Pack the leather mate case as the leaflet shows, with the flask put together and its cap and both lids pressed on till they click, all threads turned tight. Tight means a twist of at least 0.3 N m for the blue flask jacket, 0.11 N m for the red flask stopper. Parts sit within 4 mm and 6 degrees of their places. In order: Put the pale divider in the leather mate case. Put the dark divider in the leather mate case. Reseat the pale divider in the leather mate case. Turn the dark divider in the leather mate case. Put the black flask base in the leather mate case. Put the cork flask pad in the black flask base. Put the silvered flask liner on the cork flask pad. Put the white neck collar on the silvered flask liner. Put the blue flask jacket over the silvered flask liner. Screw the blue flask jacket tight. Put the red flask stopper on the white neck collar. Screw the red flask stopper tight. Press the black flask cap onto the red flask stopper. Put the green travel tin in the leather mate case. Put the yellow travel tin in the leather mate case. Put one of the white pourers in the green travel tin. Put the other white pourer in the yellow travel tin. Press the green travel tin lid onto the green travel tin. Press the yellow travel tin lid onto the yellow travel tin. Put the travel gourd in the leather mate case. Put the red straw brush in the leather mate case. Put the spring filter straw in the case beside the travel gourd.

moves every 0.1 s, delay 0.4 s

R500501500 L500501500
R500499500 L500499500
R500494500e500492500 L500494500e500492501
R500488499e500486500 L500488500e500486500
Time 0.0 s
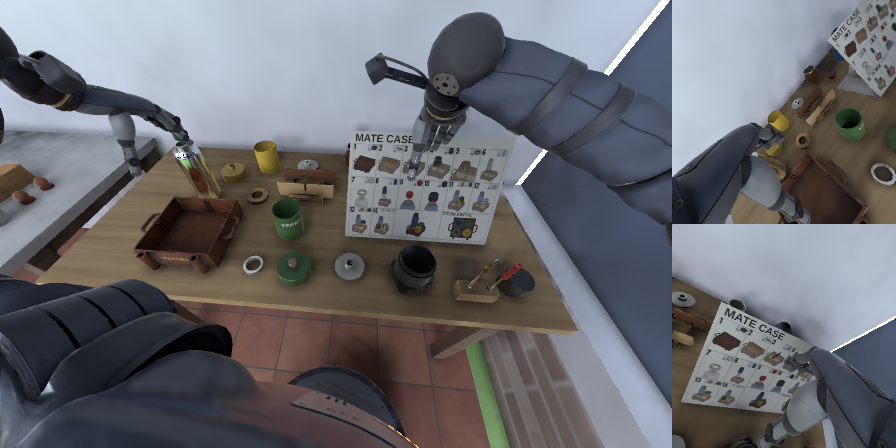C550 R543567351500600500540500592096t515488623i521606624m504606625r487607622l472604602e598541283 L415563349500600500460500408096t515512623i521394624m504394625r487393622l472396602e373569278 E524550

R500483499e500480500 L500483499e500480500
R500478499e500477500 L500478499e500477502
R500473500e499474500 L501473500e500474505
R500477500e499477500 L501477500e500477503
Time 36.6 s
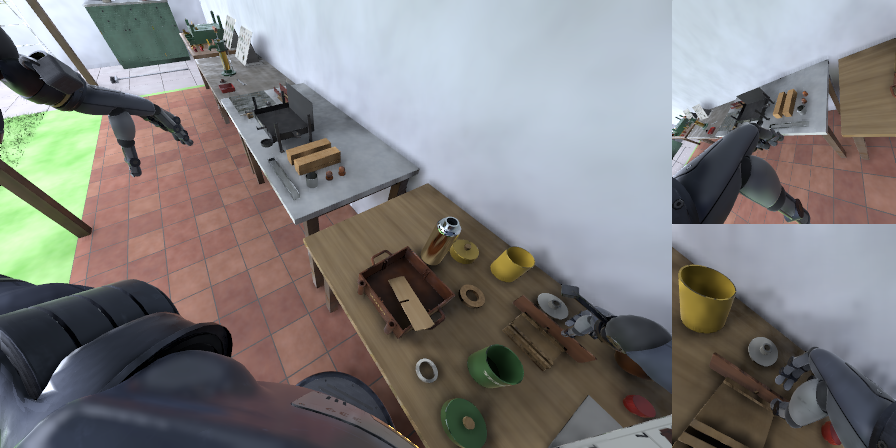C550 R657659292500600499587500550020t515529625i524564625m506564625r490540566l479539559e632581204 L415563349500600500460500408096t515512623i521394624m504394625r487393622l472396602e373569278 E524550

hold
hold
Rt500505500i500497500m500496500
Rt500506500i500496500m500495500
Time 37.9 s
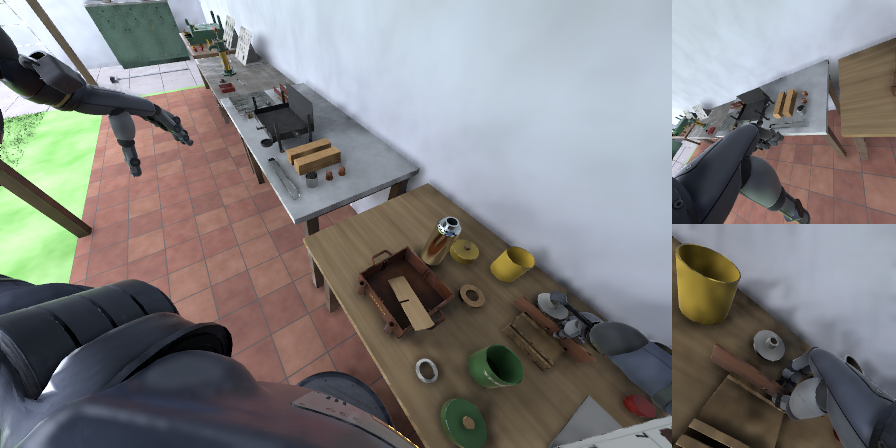C550 R657666292500600500587500550003t515538625i524556625m506555626r490540566l479539559e631585206 L415563349500600500460500408096t515512623i521394624m504394625r487393622l472396602e373569278 E524550

Ri499495498m500493497l501500497
Ri499494498r500500497l501500497
Rr500500497
Rr500500497l500500498
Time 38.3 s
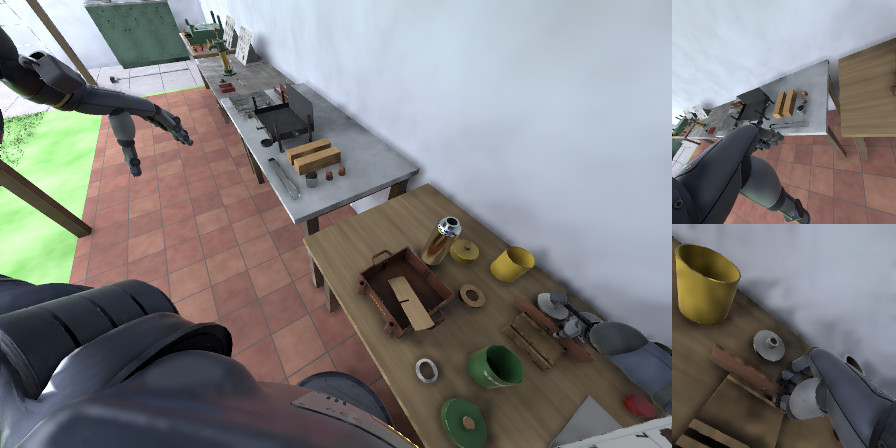C550 R657666292500600500587500550002t515538625i524555625m506555625r490540566l479539559e631585206 L415563349500600500460500408096t515512623i521394624m504394625r487393622l472396602e373569278 E524550

hold
Rr500500497l500501498
R500500500
R500491500
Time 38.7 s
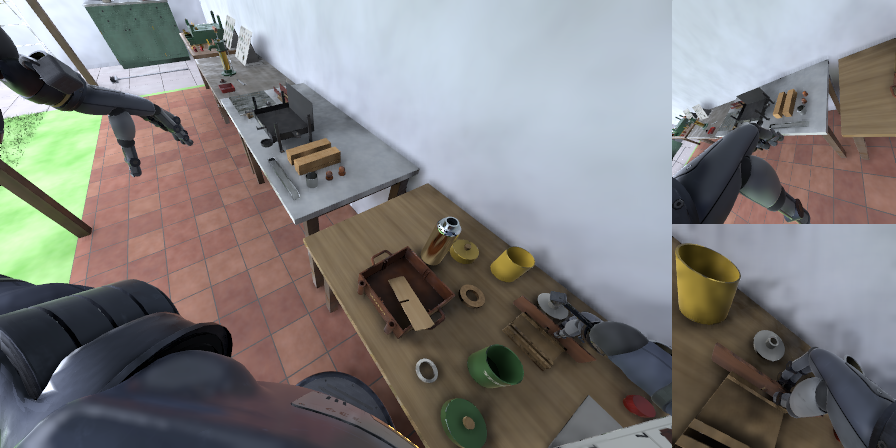C550 R657666292500600500587500550000t515539625i524555625m507555626r491540562l479539555e631585206 L415563349500600500460500408096t515512623i521394624m504394625r487393622l472396602e373569278 E524550

R500481500r499501498l500501498
R496475501
R488475504
R474480508r500502499l500501499
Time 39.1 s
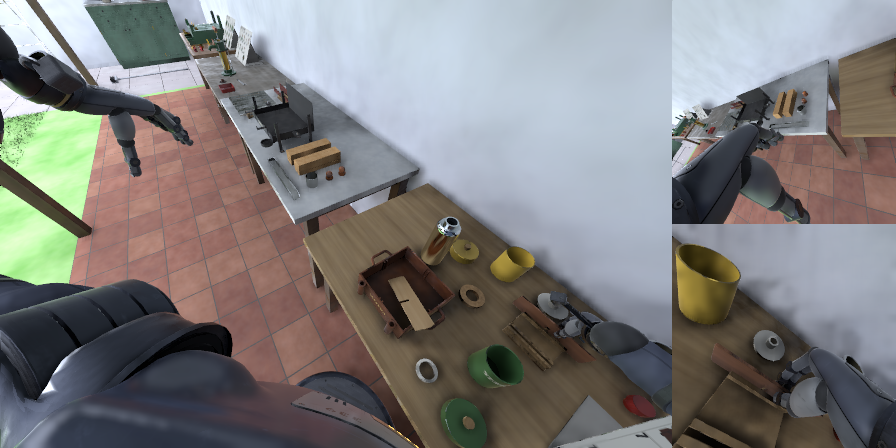C550 R656666292500600500587500550001t515539625i524555626m507555626r491540558l479540553e631585206 L415563349500600500460500408096t515512623i521394624m504394625r487393622l472396602e373569278 E524550

R460485512
R452489515e499507513
R451491516
R451492516
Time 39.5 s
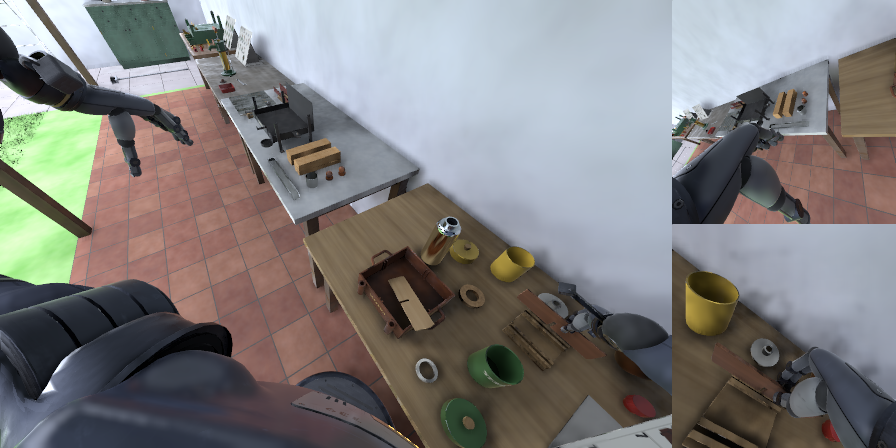C550 R653655293500600500587500550000t515539625i524555626m507555626r490541557l478541551e632581204 L415563349500600500460500408096t515512623i521394624m504394625r487393622l472396602e373569278 E524550

R450492515
R450492515500499501500
R450493515e490516528
R451493515e488515532
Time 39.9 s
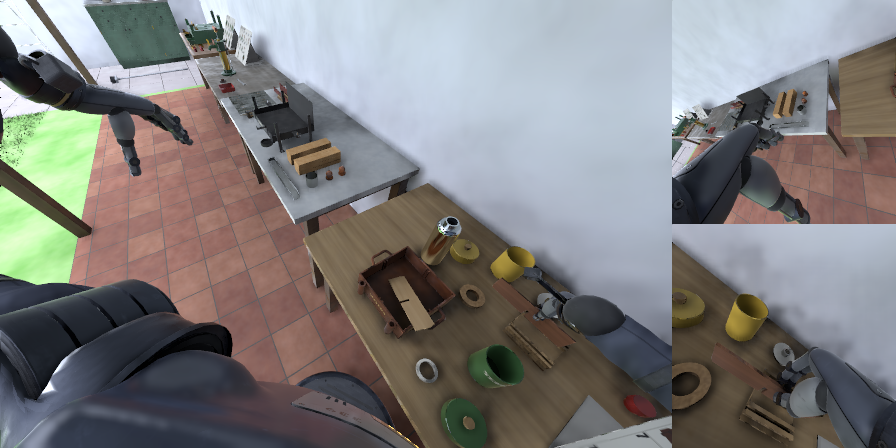C550 R632650300500600500587500550000t515539625i524555626m507555626r490542556l478542551e631584209 L415563349500600500460500408096t515512623i521394624m504394625r487393622l472396602e373569278 E524550

R451492515
R451492515
R450492515
R450492516
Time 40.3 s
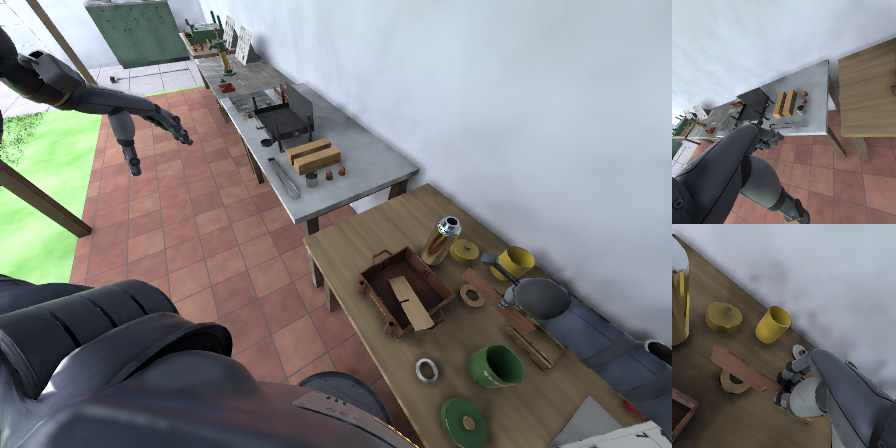C550 R610646306499600500586500550000t516539625i524555626m507555626r490542556l478542551e627592220 L415562349500600500460500408096t515512623i521394624m504394625r487393622l472396602e373569278 E524550

R450493516t502513495r500501500e474511539
R451494515e472508538
R452497514e469509535
R456509513500499501500e469511527
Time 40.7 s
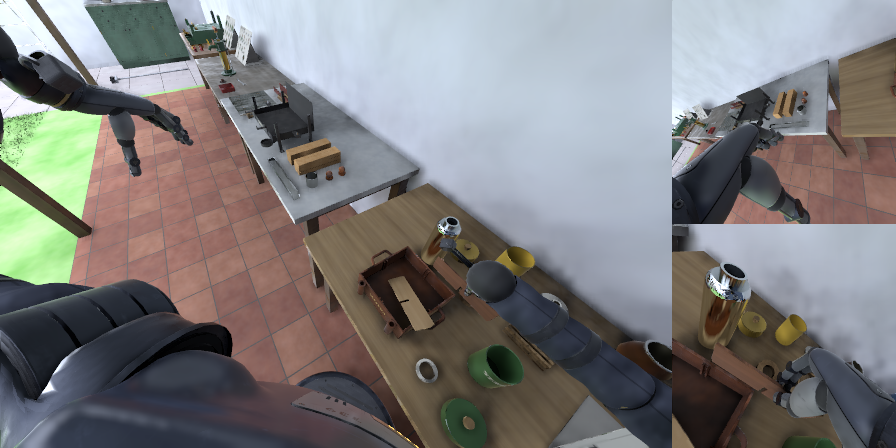C550 R588642313499600500586501550000t516539625i524555626m507555626r490542556l478542551e619600235 L415563349500600500460500408096t515512623i521394624m504394625r487393622l472396602e373569278 E524550

R463522511e471512518
R477528507e481510507
R491526503501500500500
R499516500
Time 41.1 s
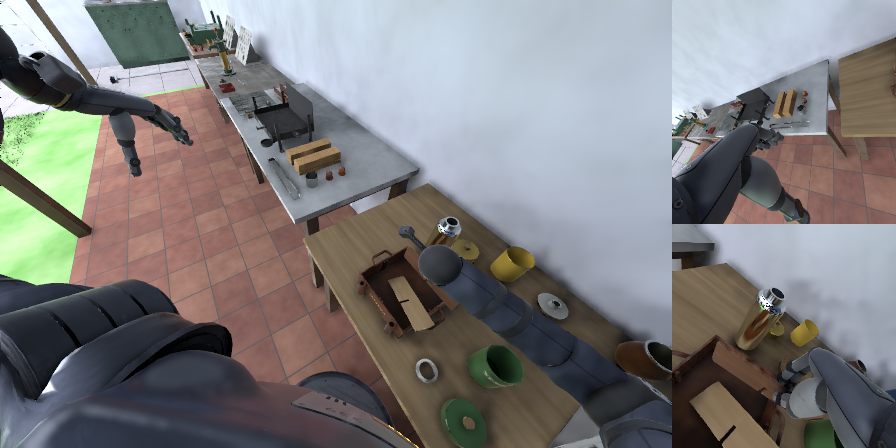C550 R567640320499600500586501551000t516540625i524555626m507555626r490543556l478542551e606605252 L415563349500600500460500408096t515512623i521394624m504394625r487393622l472396602e373569278 E524550

hold
hold
hold
R500504500501498500500
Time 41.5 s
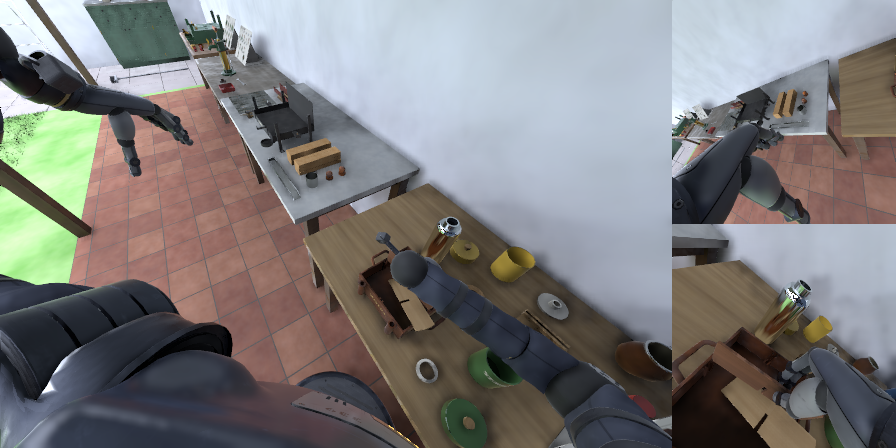C550 R558651322499600500586501551000t516540625i524555626m507555626r490543556l478542551e597610255 L415563349500600500460500408096t515512623i521394624m504394625r487393622l472396602e373569278 E524550

R500508500501497499500
R500510500501498499500
R500510500
R500507500
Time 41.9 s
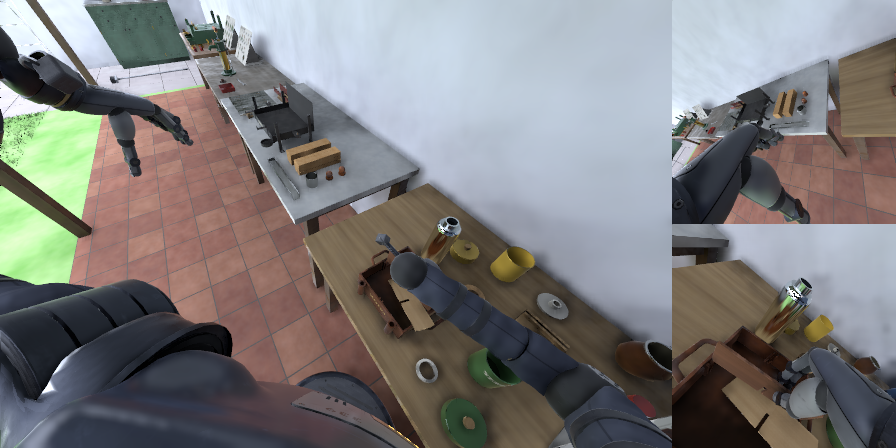C550 R558651322499600501586501551000t516540625i524555626m507555626r490543556l478542551e597610255 L415563349500600500460500408096t515512623i521394624m504394625r487393622l472396602e373569278 E524550

hold
hold
hold
R500510500
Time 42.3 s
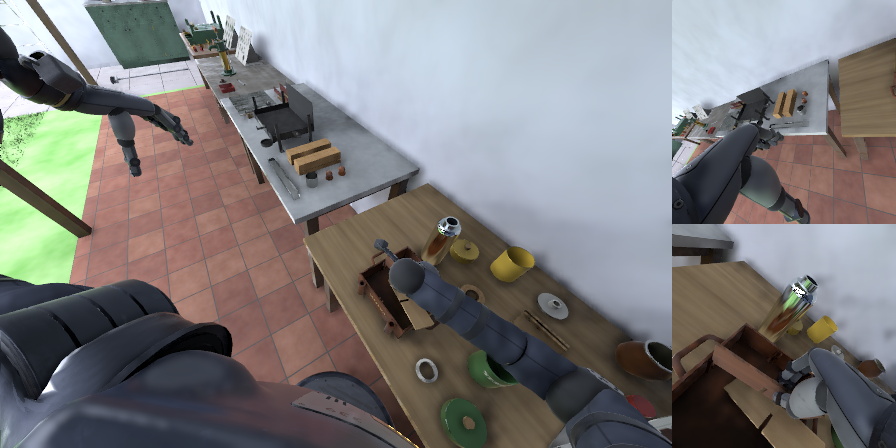C550 R558655322500600502584499554000t516540625i524555626m507555626r490543556l478542551e597611254 L415563349500600500460500408096t515512623i521394624m504394625r487393622l472396602e373569278 E524550

R500519500
R500524499499500500500
R500526498
R500523499499501500500e497503499
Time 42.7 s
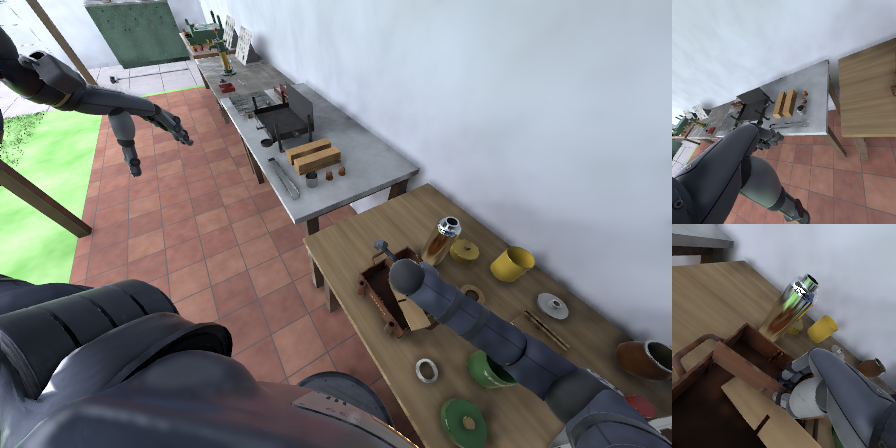C550 R558655322500600502585499553000t516540625i524555626m507555626r490543556l478542551e597611254 L415563349500600500460500408096t515512623i521394624m504394625r487393622l472396602e373569278 E524550

R500521498
R499522498
hold
hold
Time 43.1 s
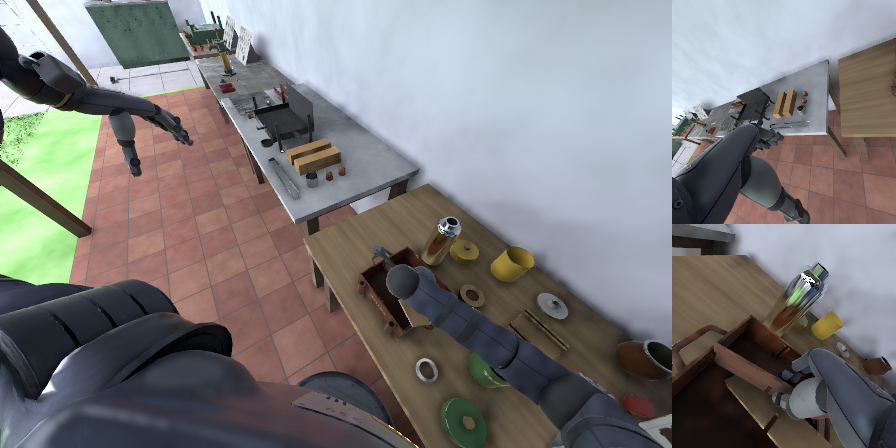C550 R559662324501600502585499553000t516538625i524554625m507553625r490543554l478542550e596613254 L415563349500600500460500408096t515512623i521394624m504394625r487393622l472396602e374569279 E524550

hold
R498511497
R498502497
R499492498
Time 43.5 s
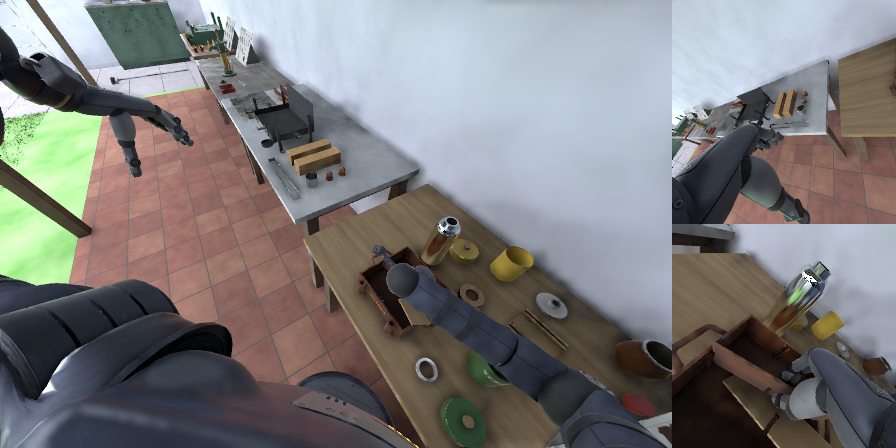C550 R559662324501600500585499553000t516537625i524553625m507552624r490543553l478542550e596613254 L415563349500600500460500408096t515512623i521394624m504394625r487393622l472396602e374569279 E524550

R499482498t500514495
R499476499
R500480500
R501489501500500500500
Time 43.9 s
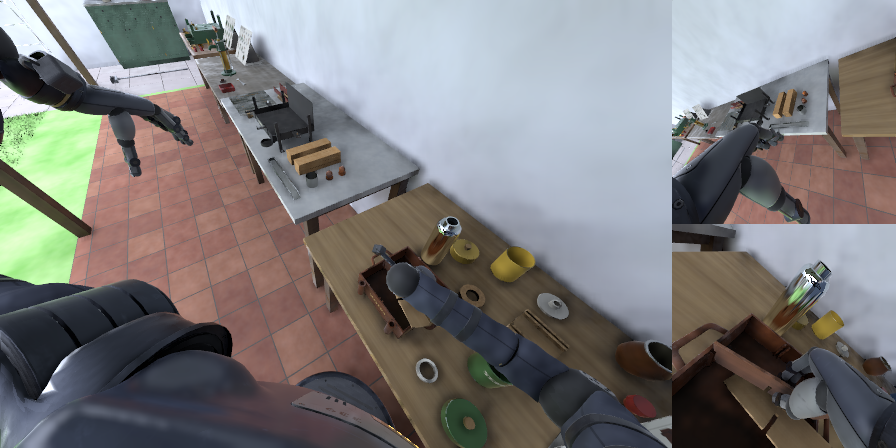C550 R558661322500600499585500553000t517538625i524554625m507553625r490543556l478542551e595612253 L415563349500600500460500408096t515512623i521394624m504394625r487393622l472396602e373569278 E524550

hold
hold
hold
R500506497506499505500e509500490
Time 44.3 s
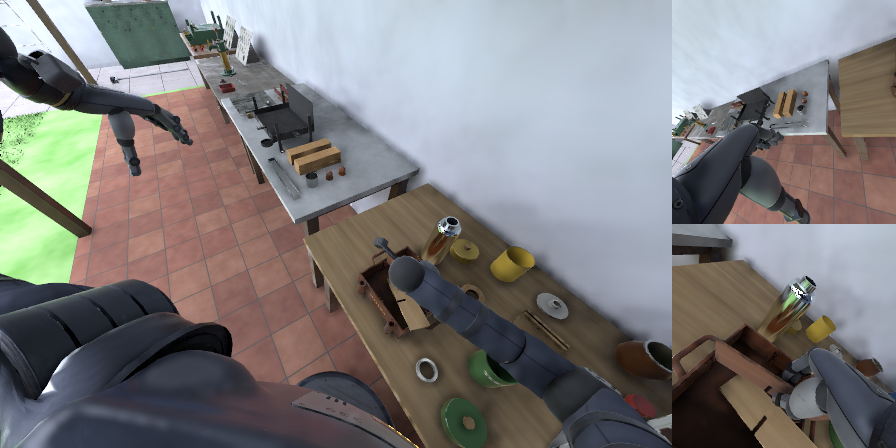C550 R558653322500600501585500553000t516538625i524554625m507553625r490543556l478542551e596611255 L415562349500600500460500408096t515512623i521394624m504394625r487393622l472396602e373569278 E524550

R500510496510498509500
R500509496507499506500
R500505498503500502500
R500505500
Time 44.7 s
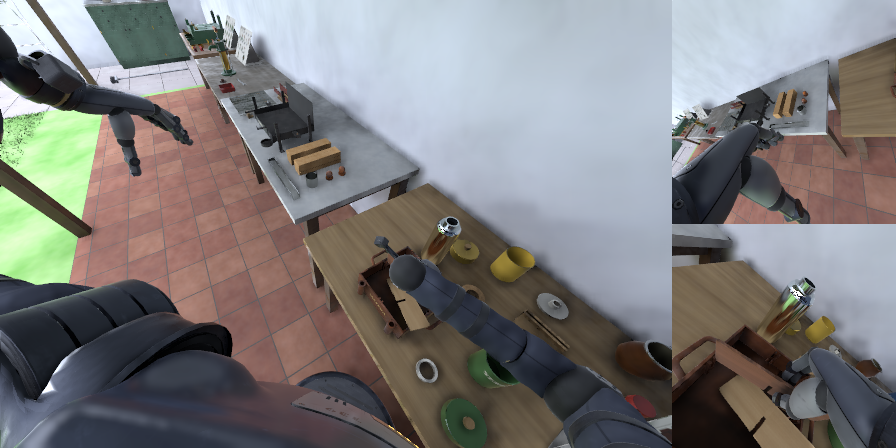C550 R558652322499600502585500553000t516538625i524554625m507553625r490543556l478542551e597611255 L415563349500600500460500408096t515512623i521394624m504394625r487393622l472396602e373569278 E524550

R501504502
R500503501
R499503499
R500504499
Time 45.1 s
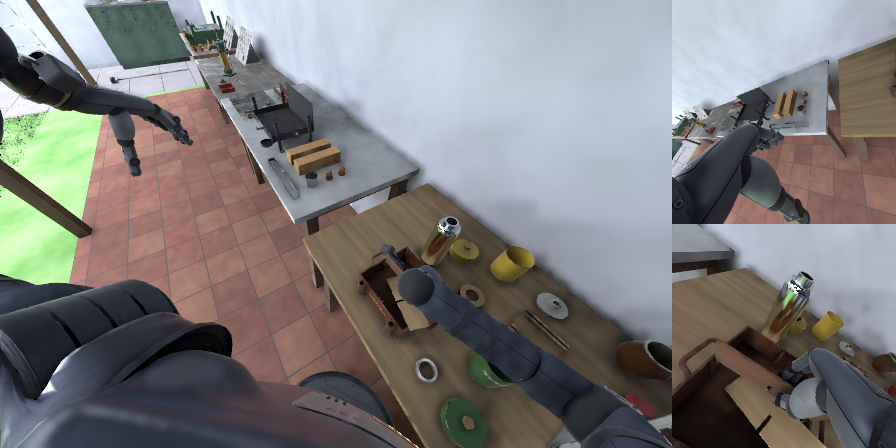C550 R558655321492599510584501554000t516538625i524554625m507553625r490543556l478542551e600612249 L415563349500600500460500408096t515512623i521394624m504394625r487393622l472396602e373569278 E524550

R502503501
R501503501
R500503500
R499503499
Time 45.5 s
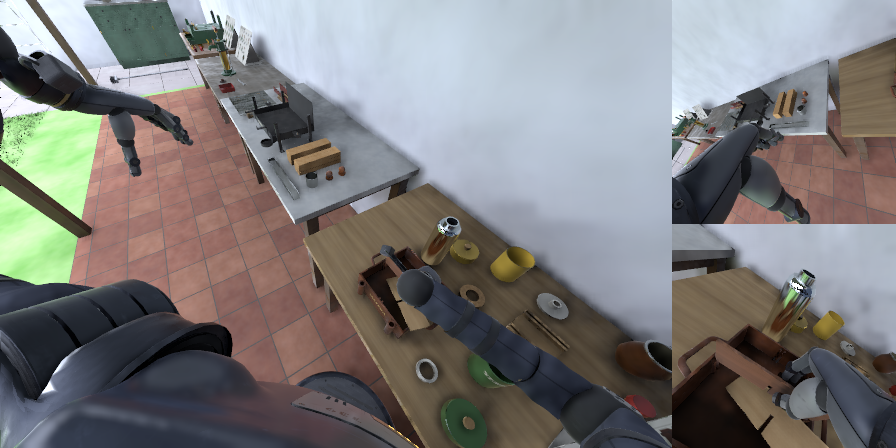C550 R558657321492599510584501554000t516538625i524554625m507553625r490543556l478542551e600612248 L415563349500600500460500408096t515512623i521394624m504394625r487393622l472396602e373569278 E524550

R500503499
hold
R500502500
hold
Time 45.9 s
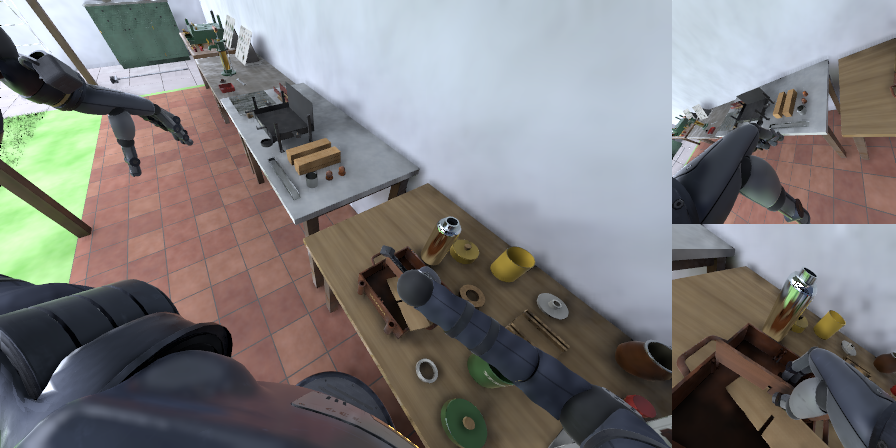C550 R558657322492599510584501554000t516538625i524554625m507553625r490543556l478542551e600613248 L415563349500600500460500408096t515512623i521394624m504394625r487393622l472396602e373569278 E524550

hold
R501510500
R501520500500499501500
R500528499
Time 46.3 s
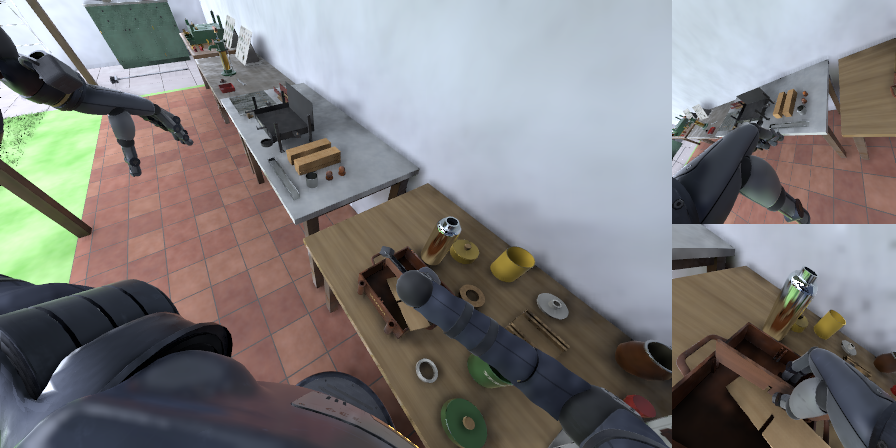C550 R558658322492599510584501554000t516538625i524554625m507553625r490543556l478542551e600613248 L415563349500600500460500408096t515512623i521394624m504394625r487393622l472396602e373569278 E524550

R500530499500500501500e498504495
R500534498500500501500
R498535497r499501505
R497533496
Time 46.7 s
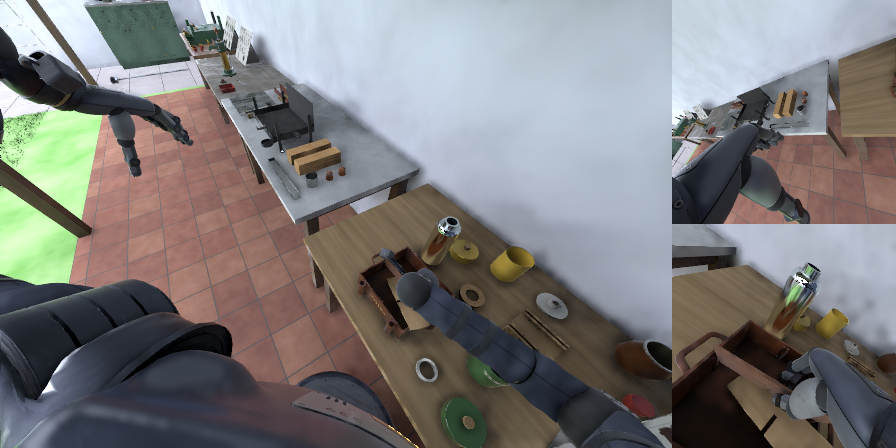C550 R558661323491599511584501555000t516537625i524553625m507552624r490543554l478542550e600614248 L415563349500600500460500408096t515512623i521394624m504394625r487393622l472396602e374569279 E524550

R496530495
hold
Ri499499499
R499518496
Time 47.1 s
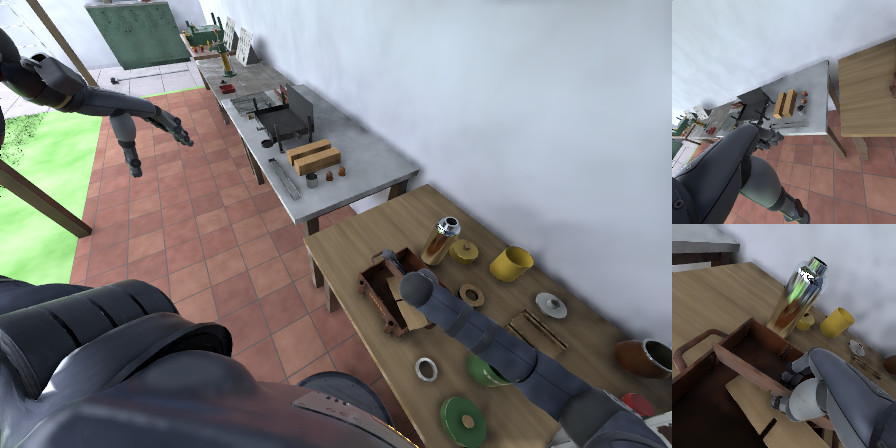C550 R559664324489599508582504557001t516533626i523550624m506549623r491542549l478542550e600613248 L415563349500600500460500408096t515512623i521394624m504394625r487393622l472396602e374569279 E524550

R499511496
R499503496
R499494496
R499485497
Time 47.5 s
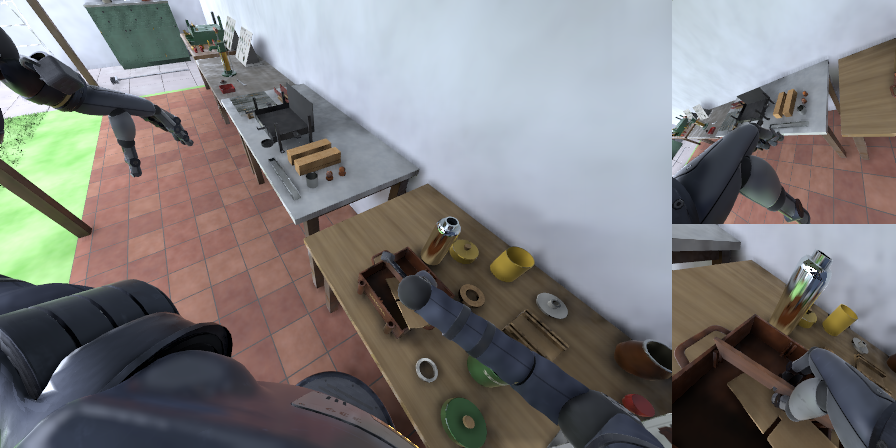C550 R559666324489599510583504556000t517537625i523551624m506548622r490544555l478542551e600614247 L415563349500600500460500408096t515512623i521394624m504394625r487393622l472396602e374569279 E524550

R500479500t500512496i499495498m499498499
R500482500t499508498i499493498m500499500
R500491500m500499500
hold
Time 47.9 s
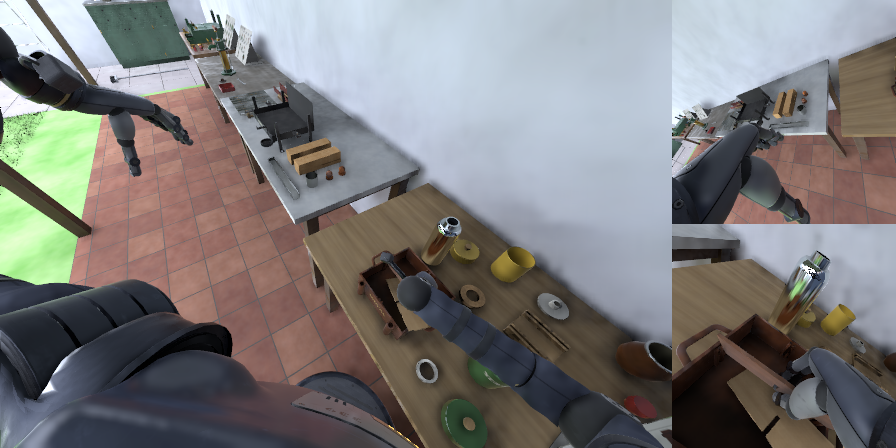C550 R558664321490599509583503556000t517542624i523554625m506549623r490544556l478542551e600614246 L415563349500600500460500408096t515512623i521394624m504394625r487393622l472396602e373569278 E524550

R500501500t500509497
R500501500
R500501500500500501500
R499502500500497504500e507496498
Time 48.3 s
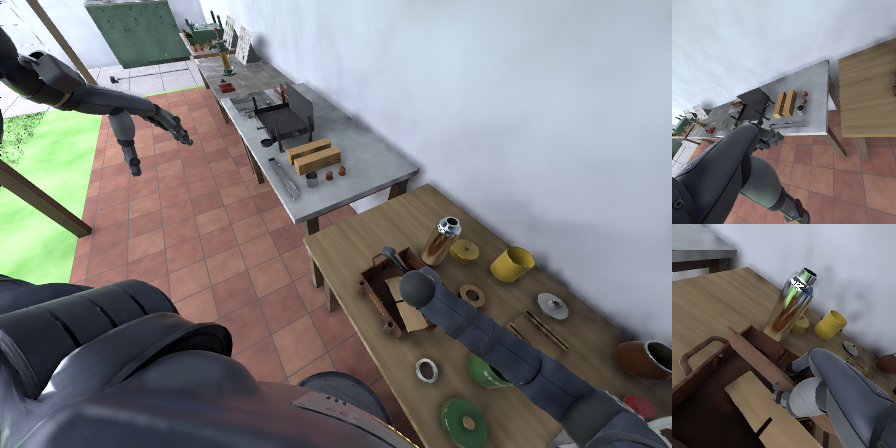C550 R558657321491599510583502555000t517541624i523554625m506549623r490544556l478542551e600613247 L415563349500600500460500408096t515512623i521394624m504394625r487393622l472396602e373569278 E524550

R499502500501493506500
R500502500501491508500
R499502499501491509500
R499502499501491508500
R499503499500492507500
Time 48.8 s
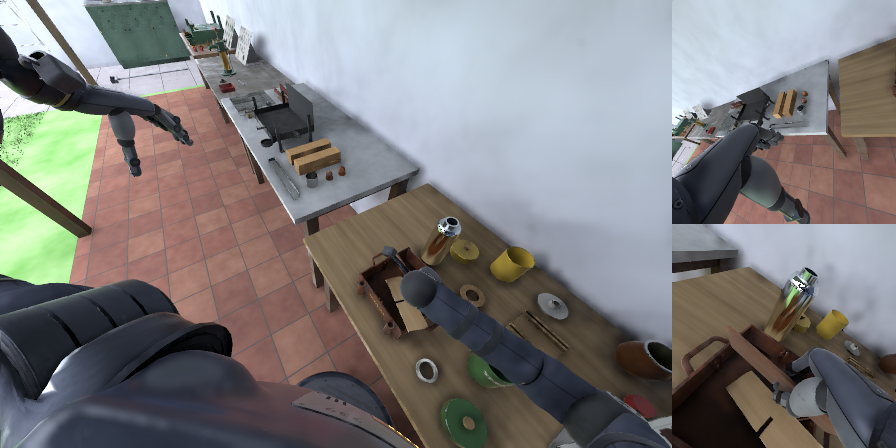C550 R558657322488599510582504557000t517541624i523554625m506549623r490544556l478542551e602612246 L415563349500600500460500408096t515512623i521394624m504394625r487393622l472396602e373569278 E524550

R500502500500495504500
hold
hold
hold
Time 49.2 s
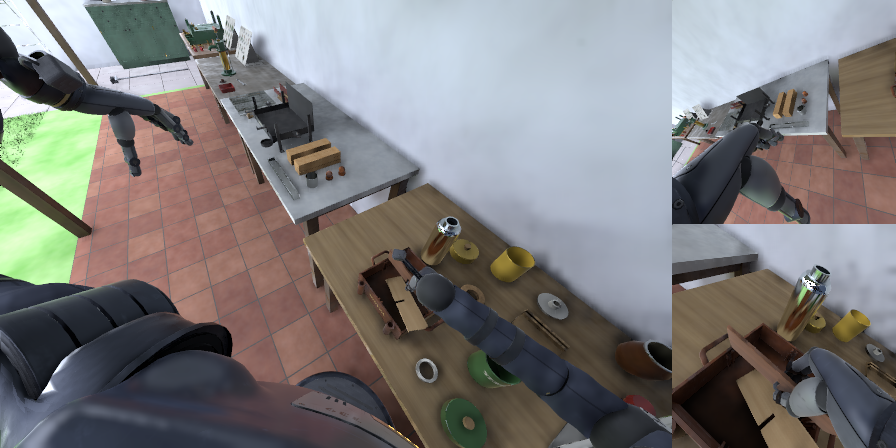C550 R557658322475596509573512567000t517541624i523554625m506549623r490544556l478542551e607610242 L415563349500600500460500408096t515512623i521394624m504394625r487393622l472396602e373569278 E524550

R500508502497502502500t500508497i499493497
R501514503494503503500
R500513502495502502500
R500508501
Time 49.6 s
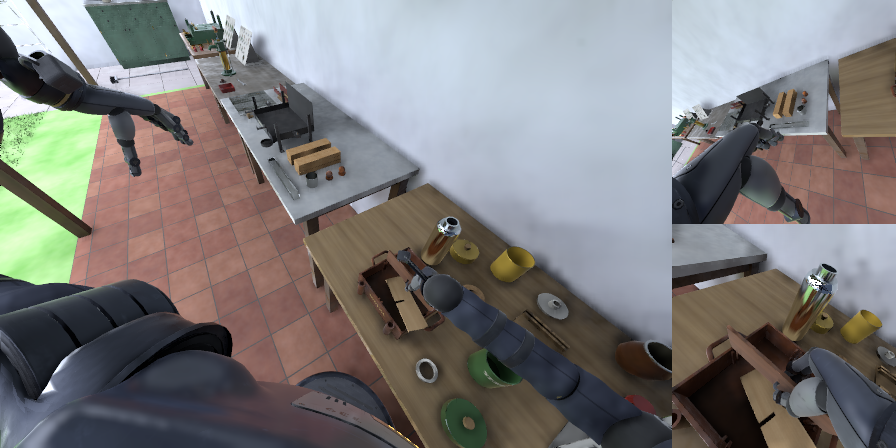C550 R557658321471595508569515570000t517541624i523554625m506549623r490544556l478542551e608610240 L415563349500600500460500408096t515512623i521394624m504394625r487393622l472396602e373569278 E524550

R501505500
R502504500
R500503500
R498503499
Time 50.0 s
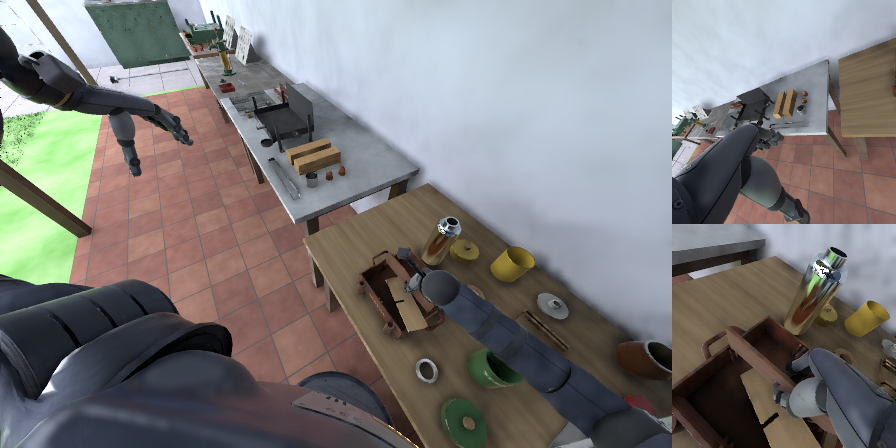C550 R556662322468595503571522567000t517541624i524553625m506549623r490544556l478542551e607611241 L415563349500600500460500408096t515512623i521394624m504394625r487393622l472396602e373569278 E524550

R499503500
R502503501
R502503501t501508498i498493497
R500503500
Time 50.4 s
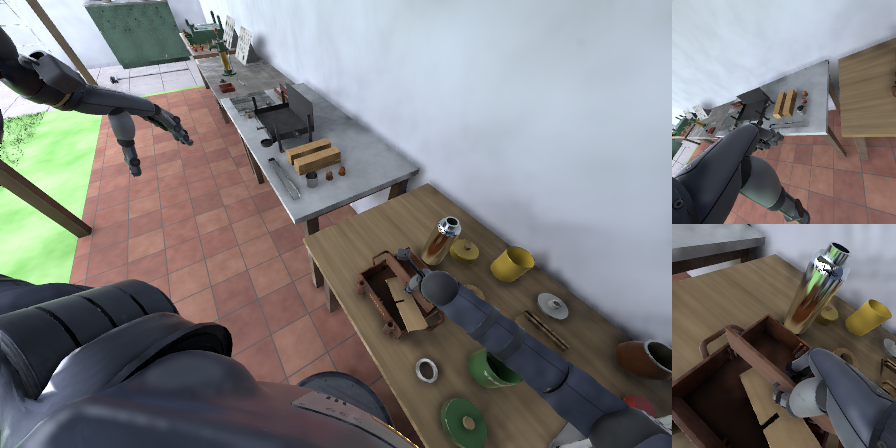C550 R557663322468595503571521567000t517541624i524553625m506549623r490544556l478542551e606611241 L415563349500600500460500408096t515512623i521394624m504394625r487393622l472396602e373569278 E524550

R499504499
hold
hold
R500513499e499500501
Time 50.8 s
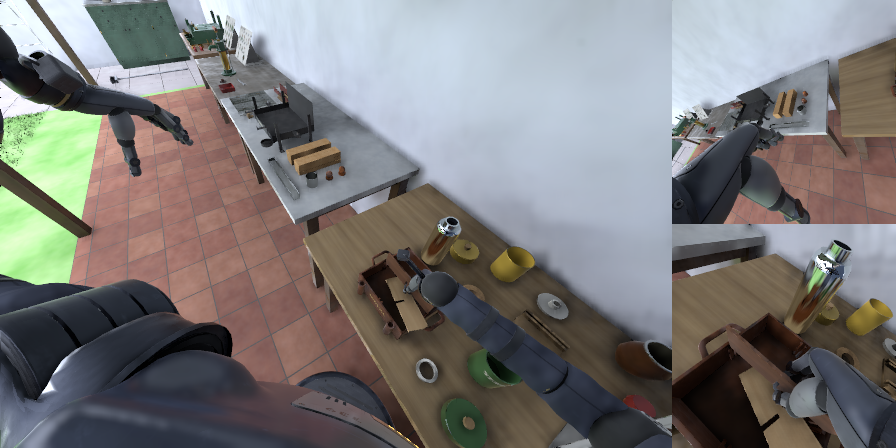C550 R557664322468595503571521567000t517541624i523553625m506549623r490544556l478542551e606611241 L415563349500600500460500408096t515512623i521394624m504394625r487393622l472396602e373569278 E524550

R500522500499501500500
R499528498t499512496i500498500
R499534495498501499500
R500539493497501499500i499497499
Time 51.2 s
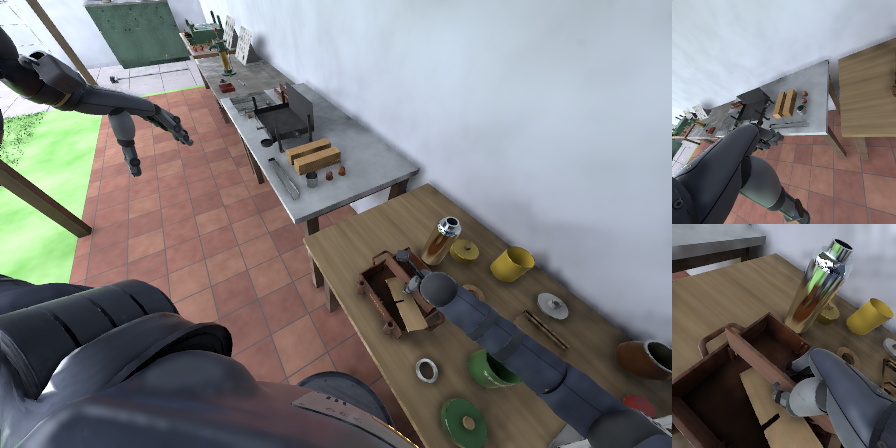C550 R557665322469595503571521567000t518541625i523552624m506549623r490544555l478542550e606611241 L415563349500600500460500408096t515512623i521394624m504394625r487393622l472396602e373569278 E524550

R501541492
R501541491
hold
R501538489494502499500
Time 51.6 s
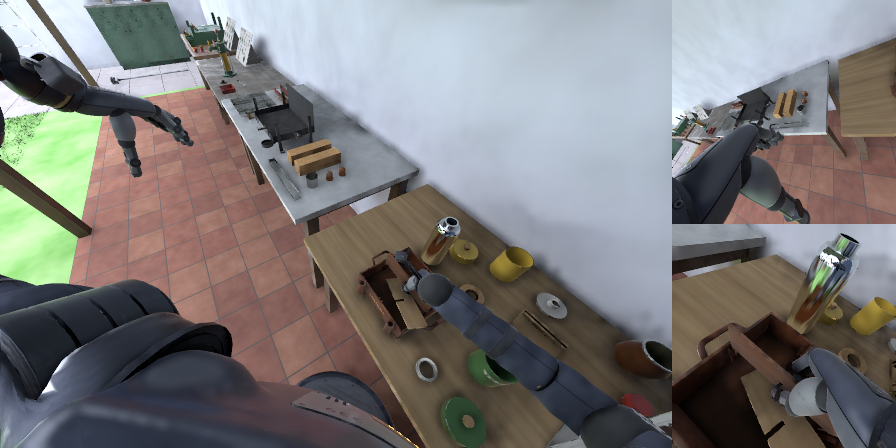C549 R557668326469595506571519568000t521543624i524554625m505541616r490544556l478542551e606612244 L415563349500600501460501408096t515512623i521394624m504394625r487393622l472396602e374569280 E524550

hold
hold
hold
hold
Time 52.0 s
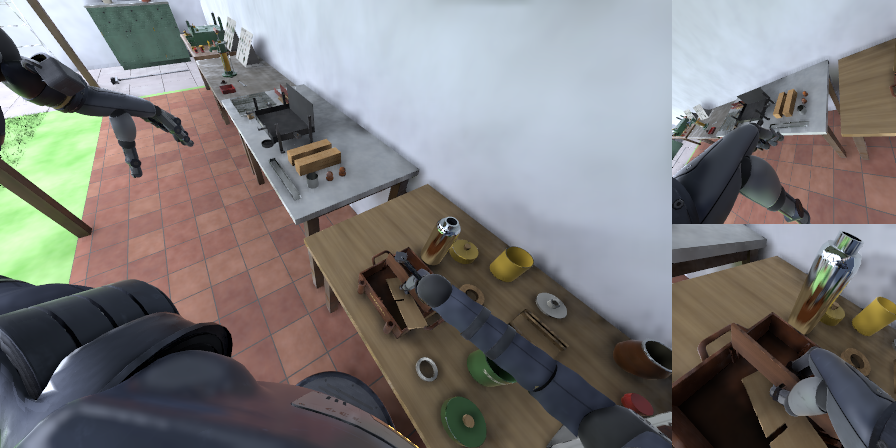C549 R557669327468594507571519568000t524544623i524554625m505538613r490544556l478542551e605613243 L415563349500600501460501408096t515512623i521394624m504394625r487393622l472396602e374569279 E524550

hold
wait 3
R503528487
R503519487
R503510487
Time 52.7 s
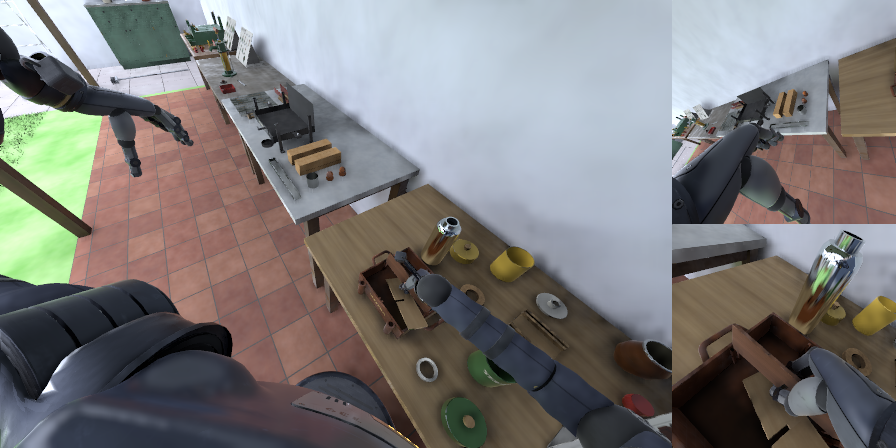C549 R557669327468594507571519568000t525544623i524554625m505537613r490544556l478542551e605613243 L415563349500600501460501408096t515512623i521394624m504394625r487393622l472396602e374569279 E524550

R503501489e504496501
R502493492
R502488496
R500491499
Ri499493498m500500501
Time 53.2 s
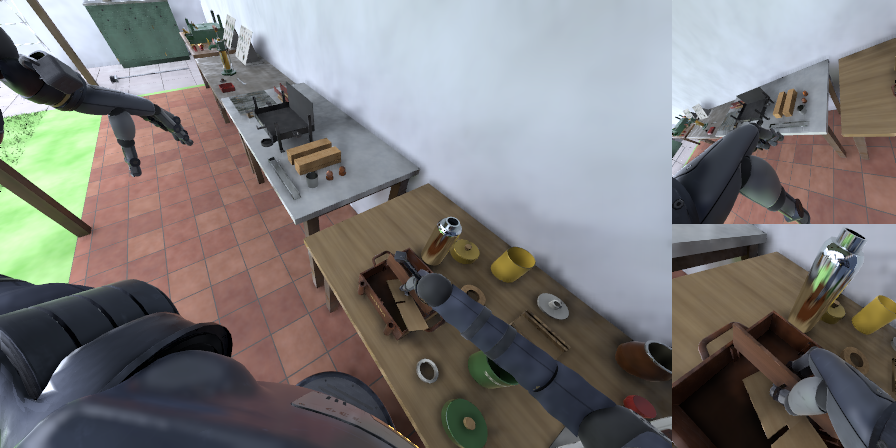C550 R557668323468595503571522567000t523544624i523555625m505539615r490545557l478542551e605612242 L415563349500600500460500408096t515512623i521394624m504394625r487393622l472396602e374569278 E524550

hold
hold
Rt498509497
hold
